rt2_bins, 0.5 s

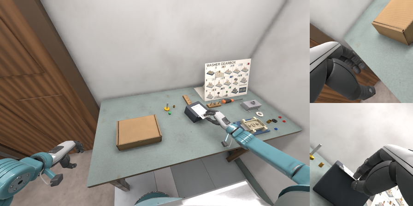R 470 -436 80, 74 21 -64, 62 18 77, 4, tips 15 36 124, 21 54 126, 4 56 125. L 354 279 131, 0 0 -100, -98 18 0, 42, tips 15 -18 124, 21 -75 125, 4 -75 125. Base. Head -12 45. Camera 127 -17 628, 69 -15 -71, -22 -98 0

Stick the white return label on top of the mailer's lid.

0 128 128 128 128 128 128 255 129 131 127 128 125 127 128 125 127 128 128 128 128 128 128 144 128 128 128 128 128 128 128 128 128 128 128 128 128 128
